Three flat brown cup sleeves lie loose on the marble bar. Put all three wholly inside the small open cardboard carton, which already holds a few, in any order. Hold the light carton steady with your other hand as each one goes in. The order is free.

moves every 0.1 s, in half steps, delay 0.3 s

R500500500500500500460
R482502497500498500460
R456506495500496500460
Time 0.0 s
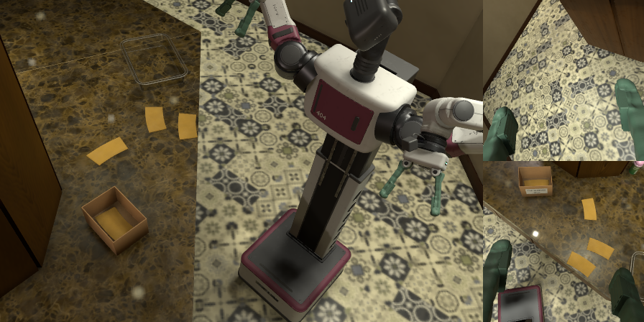C550 R505665505448579467455507589100e528658570 L608694387470564429427533560100e683659414

R427512490502496499500
R404520483503494501460
R394528478503494501460
R397530473503494501460
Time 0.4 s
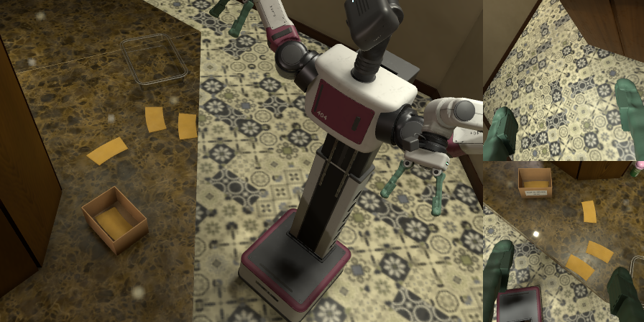C550 R499665504449579466453508588093e523660569 L609694387470564429427533560100e683659414

R402536469503494501460e440542465
R409540466503494501466e438550457
R412544463503494503500
R413548459503494503500
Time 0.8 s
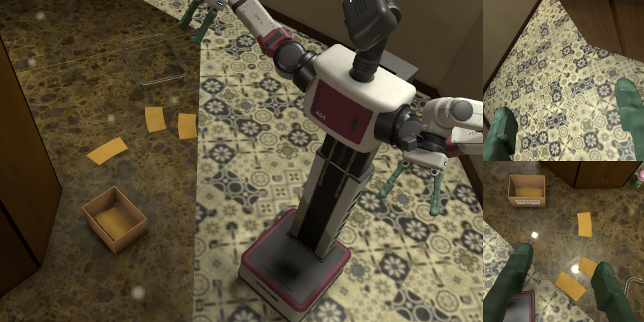C550 R476672499451580464448506585058e505668561 L608694387470564429427533560100e683659414

R414554454503494501500
R417558451501494502500
R423560449501494502500
R429562449503494503500
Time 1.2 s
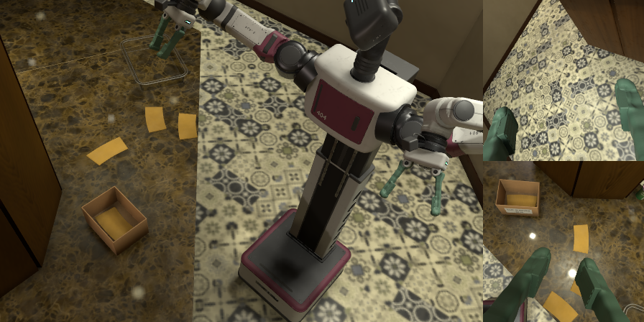C550 R457682490453580463444505583028e493680551 L608694387470564429427533560100e683659414

R436564445503494503500
R439568442501496502500
R443572441501496502500
R447574441501494502500
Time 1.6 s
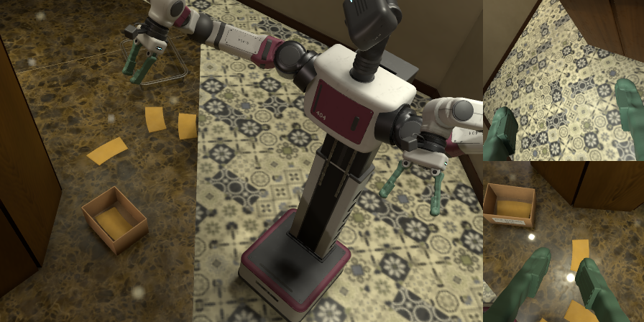C550 R442694480455581462440504580028e485692538 L608694387470564429427533560100e683659414

R455576439501494502500
R461578437501494504500
R468580435501494504500
R475580435501496502500
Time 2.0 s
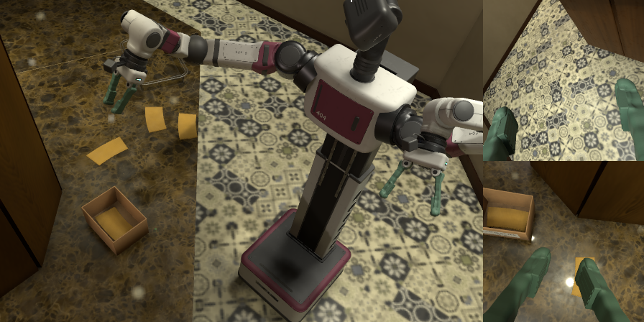C550 R428712466457581461436503577028e482702526 L608694387470564429427533560100e683659414

R480582433501496502500
R489584432503494501500
R497584432501494502500
R503582432501496502500
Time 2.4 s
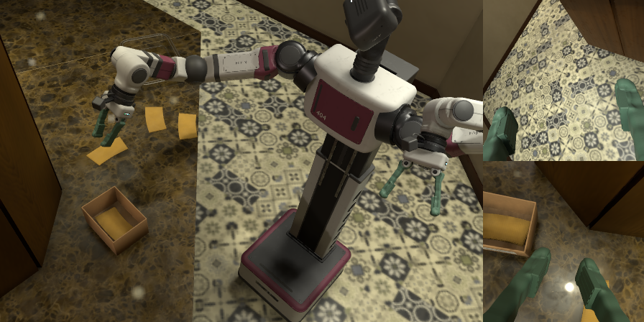C550 R422730451458582460433502575028e482711513 L608694387470564429427533560100e683659414

R508574441501496502500
R510560453501496502500
R507538470
R505514488
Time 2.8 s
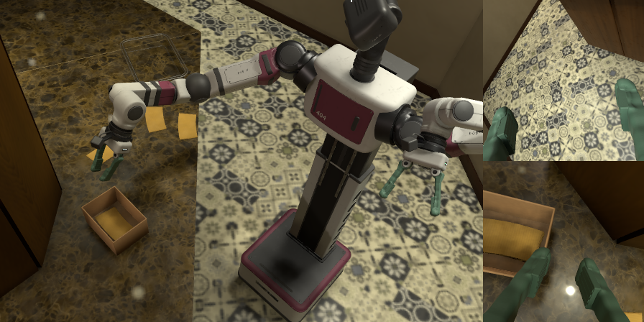C550 R422748436459582460430500572028e485717501 L608694387470564429427533560100e683659414

hold
hold
hold
hold
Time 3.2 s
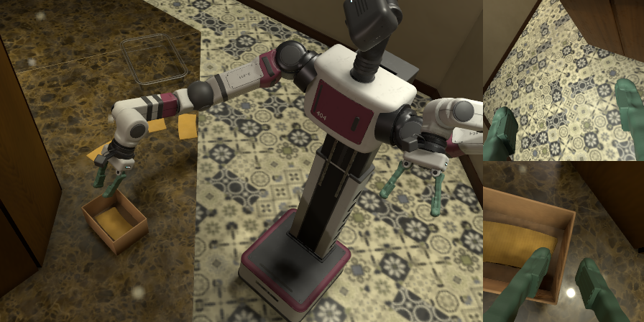C550 R423755431459582460429500571028e488720495 L608694387470564429427533560100e683659414

R500518500
R500534500499500498478
R501534502
R501524502
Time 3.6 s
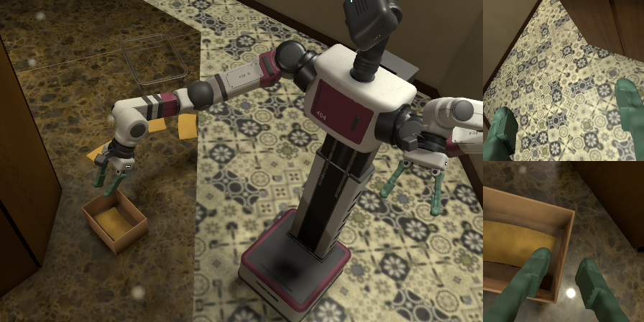C550 R423756431459582460429500571028e488720495 L608694387470564429427533560100e683659414

R500514500
hold
hold
hold
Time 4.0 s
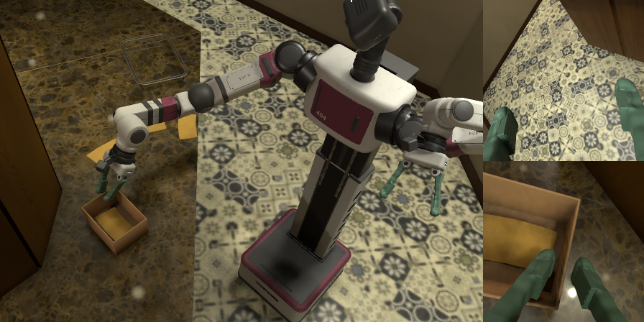C550 R423762431460582460429501571015e488722495 L608694387470564429427533560100e683659414

R523498507500498500497 L486490488502510499460
R550498517500496500500 L470478472504520501460
R571502523500496500500 L459474457506526500460
R584502525500494500500 L451476446508532499500e480534450
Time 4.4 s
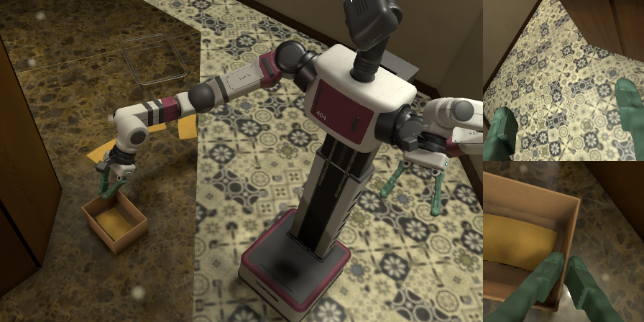C550 R424762431460582459429501571002e488722495 L608694387470564429427533560100e683659414

R591502529500492500500 L446482444508536499460e498488507
R588500532499492498500 L441488448508536499460e500440551
R577500530 L435494449507536502460
R558500523501496497516 L427504450505536503460
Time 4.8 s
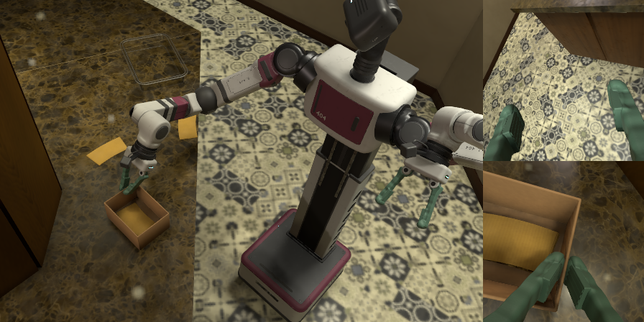C550 R437762436461582458427500568002e492735507 L600689378458568440440529574087e678669399

R530502509 L422516447505534503467
L419524446505530503500
L443520460503520503500
L475510483
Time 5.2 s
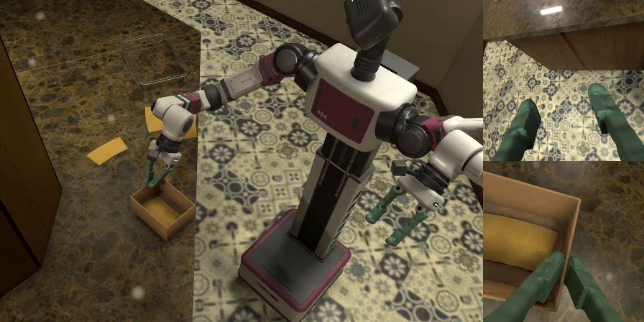C550 R455762442462582456424500565001e495741516 L584689366443572460466523591047e673653409

L498500501499502503500
R506496506 L504496507
hold
hold
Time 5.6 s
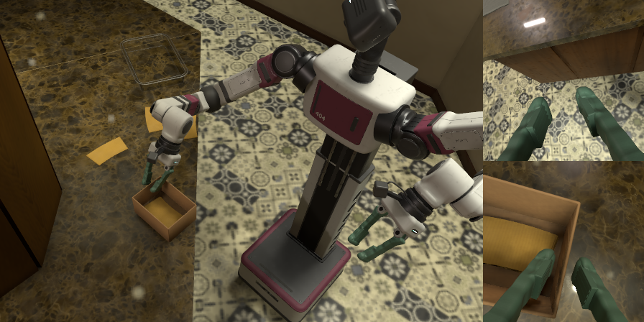C550 R454763441463582457424500565022e496742517 L574693358438572469477521595027e660646407

hold
hold
hold
R500498500 L500500500
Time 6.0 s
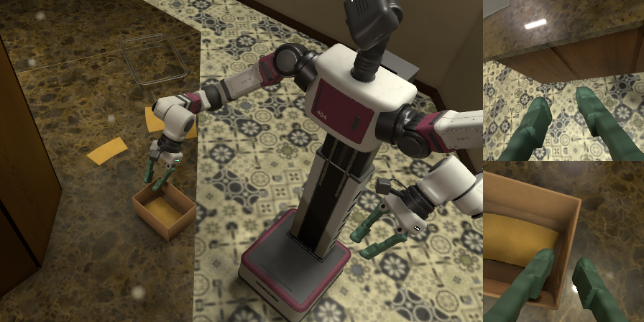C550 R455762442463582456424500565022e496742517 L575692359438572469477521595027e660646407

hold
hold
hold
hold
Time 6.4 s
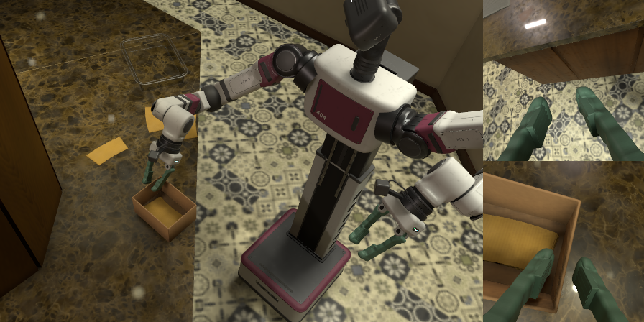C550 R455762442463582457424500565022e495742517 L575692359438572469477521595027e660646407

L502500499
R500500500 L506496498499502503500
L511492496
L517490493497502503500
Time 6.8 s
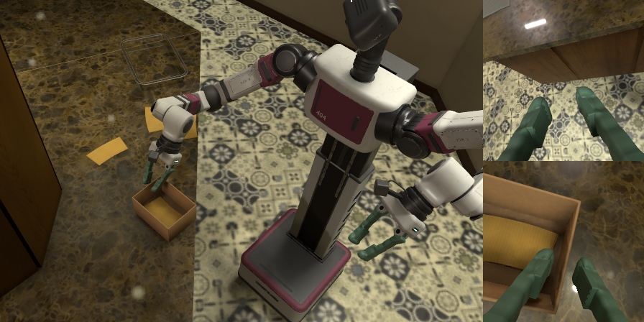C550 R455762442463582457424500565022e495742516 L574692359438572469477521595027e660646407

L519490488496504506500
L522490484496506508500
L526490483496506508500
L529494480496506508500
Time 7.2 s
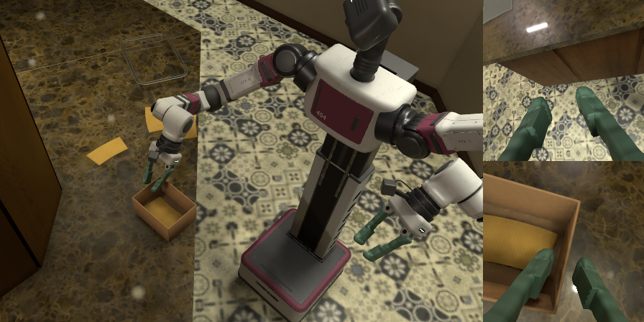C550 R455762442463582457424500565022e495742516 L577691358436570469478522595027e663648406

L531498477496504508500
L529506474494504508500
L526512470495506510500
L522520470497506509500
